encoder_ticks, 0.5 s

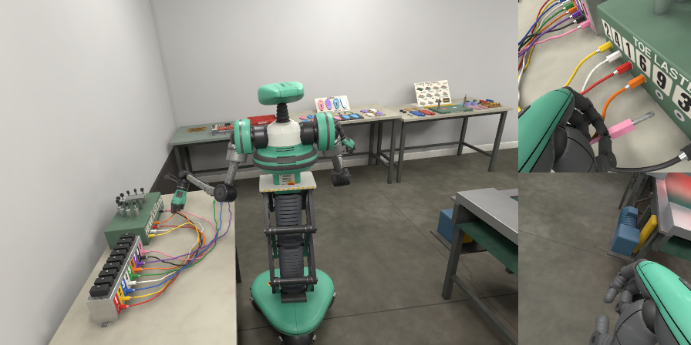R joints 3 15 15 131 -15 -114 79, 376 -407 1034, 32 9 -94, -6 -99 -12, 7, tips 18 31 106, 18 63 108, 6 43 74, -10 40 66, -22 39 60. L joints -22 15 57 101 -9 -105 129, 47 659 877, 10 33 -94, 99 -3 10, 0, tips 18 -38 106, 19 -55 108, 7 -45 62, -10 -43 56, -22 -41 51. Torso joints 372. Base. Camera -1492 62 1766, 91 5 -40, 1 -100 -9
2080,2214,2216,3535,1878,748,2946,7,18,31,106,18,63,108,6,43,74,-10,40,66,-22,39,60,1803,2223,2696,3200,1950,851,3515,0,18,-38,106,19,-55,108,7,-45,62,-10,-43,56,-22,-41,51,372,0,0,2048

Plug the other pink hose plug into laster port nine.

2081,2215,2216,3536,1878,747,2946,7,18,31,107,18,63,108,6,43,74,-10,40,65,-21,39,60,1838,2252,2725,3065,1947,904,3556,1,20,-56,95,23,-38,97,7,-45,62,-11,-43,56,-21,-41,52,371,0,0,2048
